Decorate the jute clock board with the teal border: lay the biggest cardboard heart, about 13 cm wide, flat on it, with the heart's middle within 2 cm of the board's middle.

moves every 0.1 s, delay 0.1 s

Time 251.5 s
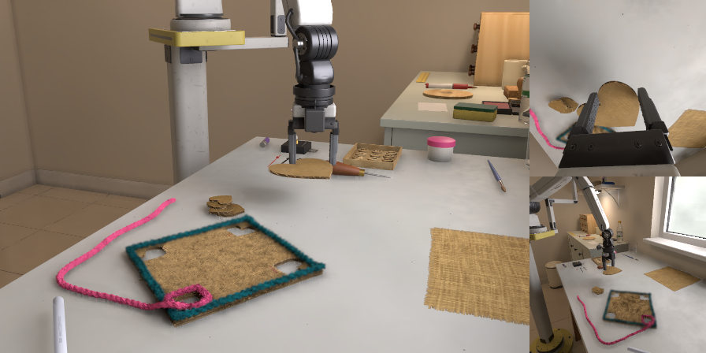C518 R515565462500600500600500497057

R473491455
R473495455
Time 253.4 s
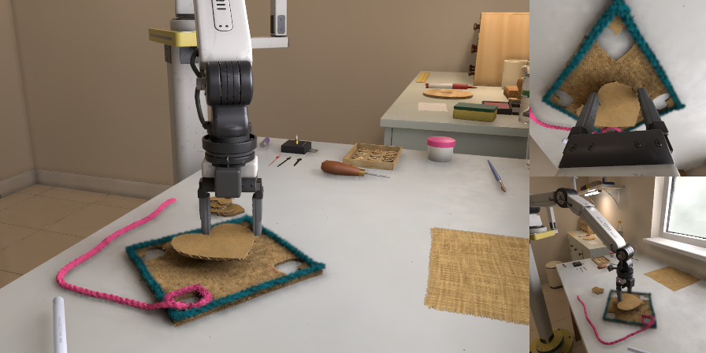C518 R487577413500600500600500497057

R500511500
R500509500
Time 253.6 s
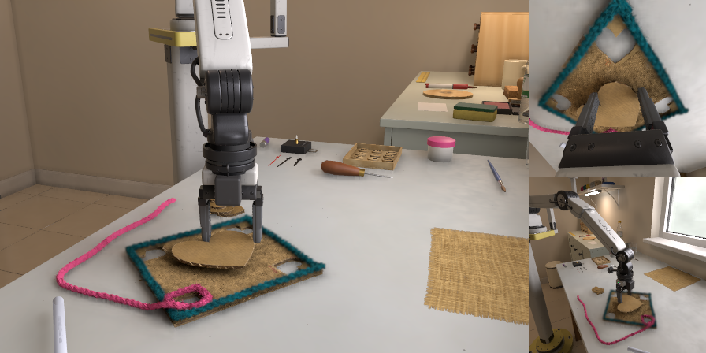C518 R487580413500600500600500497057

R500506500
R500503500
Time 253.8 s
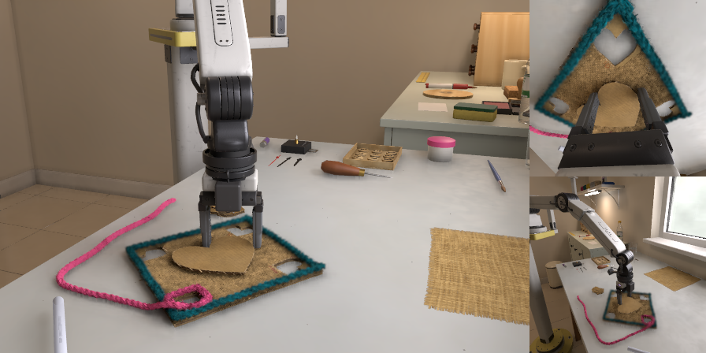C518 R487581413500600500600500497057

hold
hold
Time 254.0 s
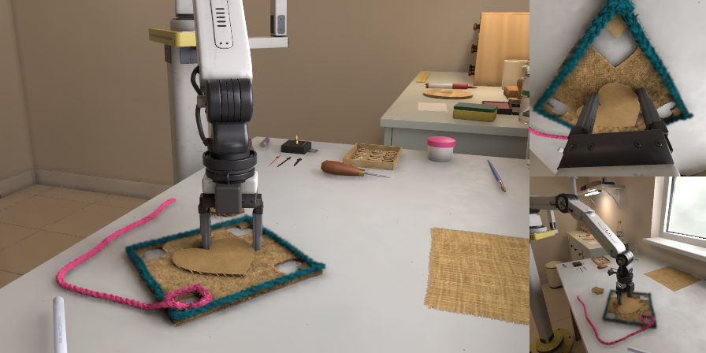C518 R487581413500600500600500497057

R500500500500500500511
hold
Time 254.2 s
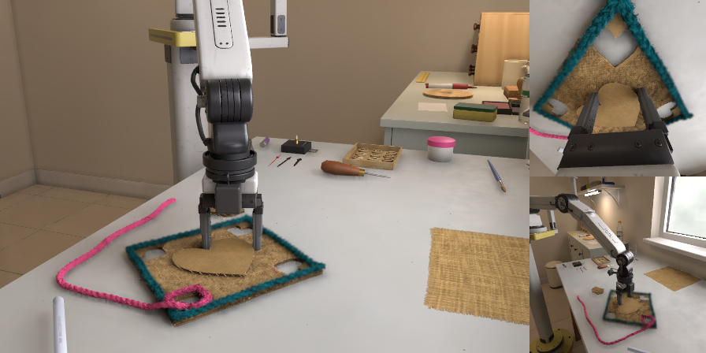C518 R487581413500600500600500497067

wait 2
R500499500
R500495500
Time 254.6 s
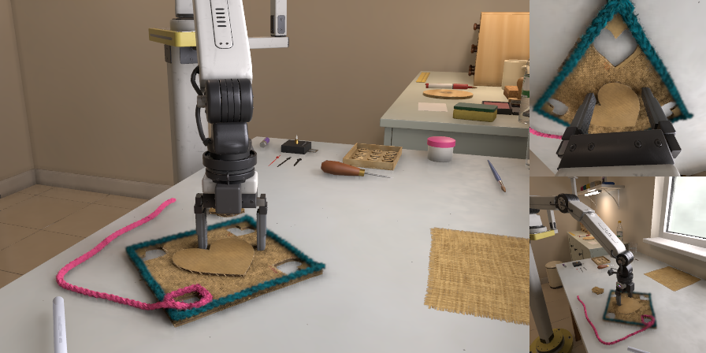C518 R487581413500600500600500497068

R500488501
R499479502
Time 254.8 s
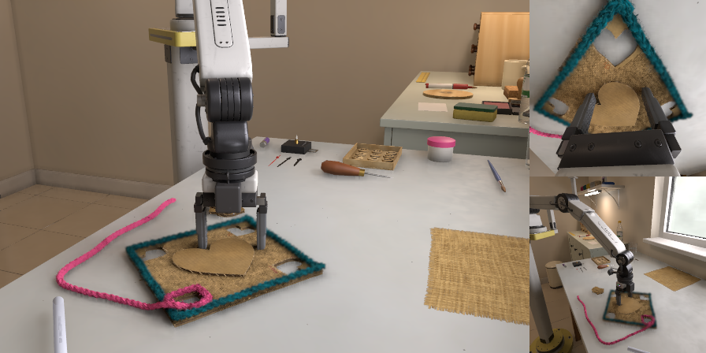C518 R487580413500600500600500497068

R499471503
R499465507
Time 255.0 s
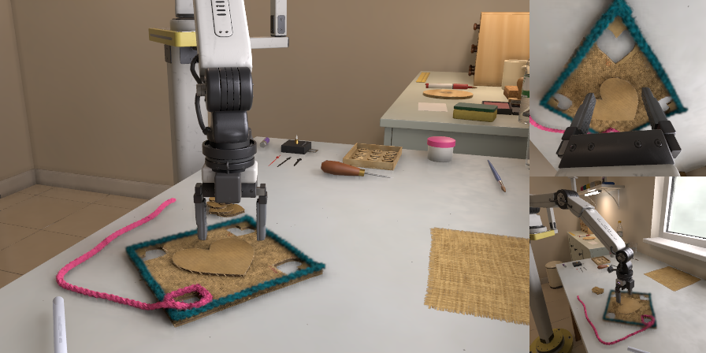C518 R486574414500600500600500497068

R498462511
R498464515
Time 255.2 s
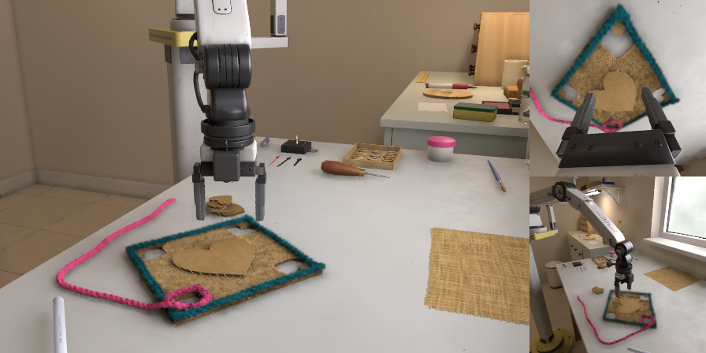C518 R486567416500600500600500497068

R497469517
R497478516
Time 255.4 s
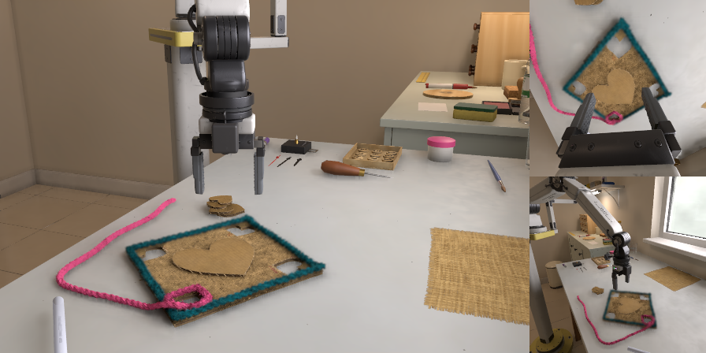C518 R486559419500600500600500497068

R498485512
R499493506
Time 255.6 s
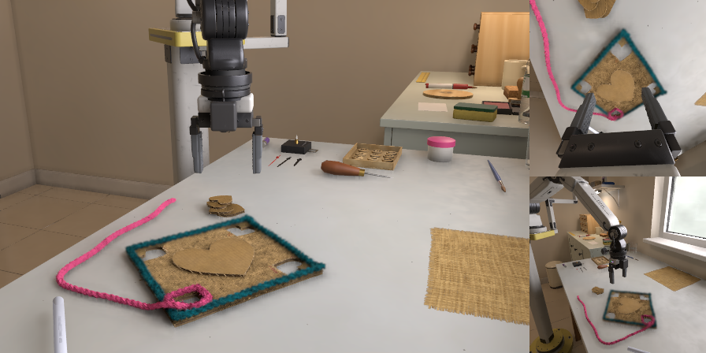C518 R485555422500600500600500497068

R500498502
hold
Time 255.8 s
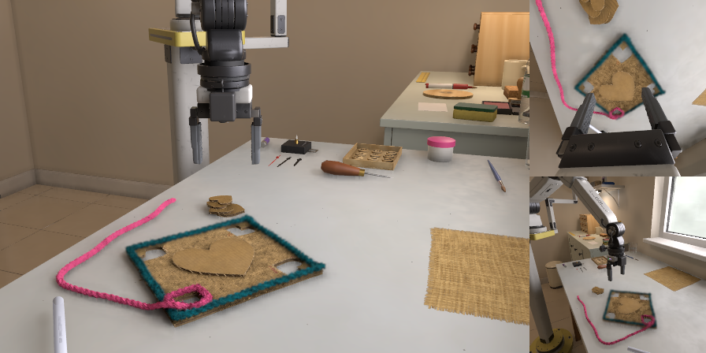C518 R485554423500600500600500497068

hold
hold
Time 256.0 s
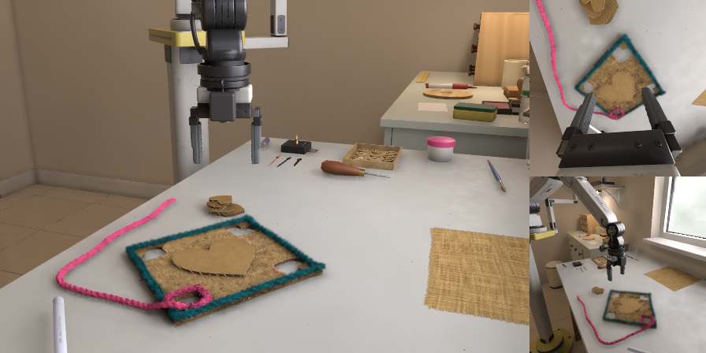C518 R485554423500600500600500497068

hold
hold
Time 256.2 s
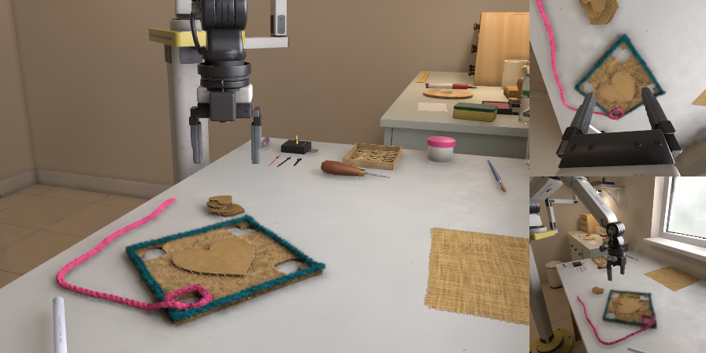C518 R485554423500600500600500497068

hold
hold
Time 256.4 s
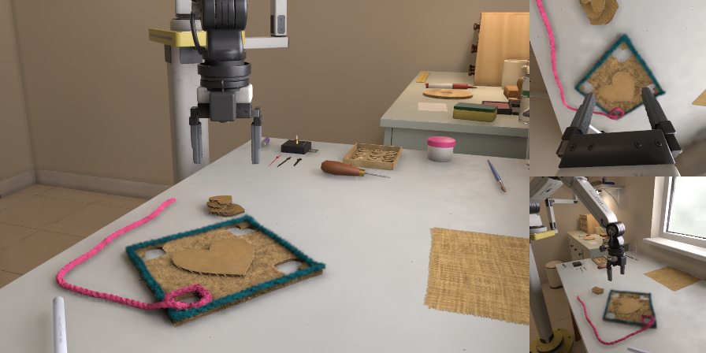C518 R485554423500600500600500497068

hold
hold
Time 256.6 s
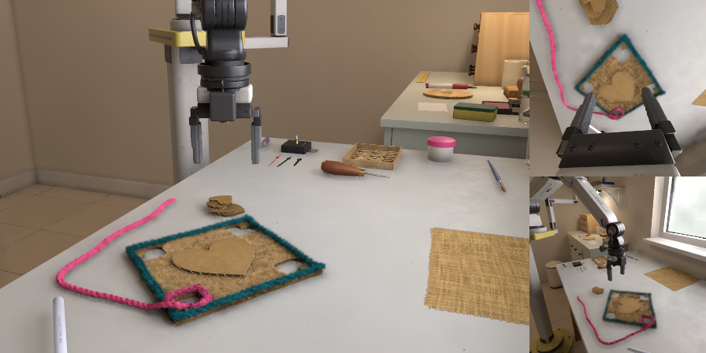C518 R485554423500600500600500497068

done
